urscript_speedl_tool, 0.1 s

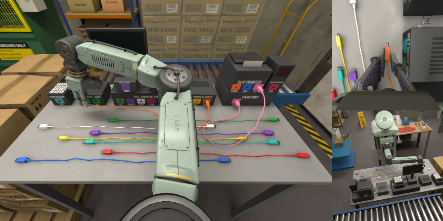R -371 422 479, -26 97 1, 4 -1 100, 12. Base. Head 0 45. Camera 496, 0 71 71, 100 0 0

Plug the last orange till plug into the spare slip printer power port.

speedl(in_tool([-0.054, -0.073, -0.254, -0.08, 0.01, 0.21]), a=5)
rq_move(254)
set_base([0.000, 0.000, 0.00])
set_head([0.00, 0.00])
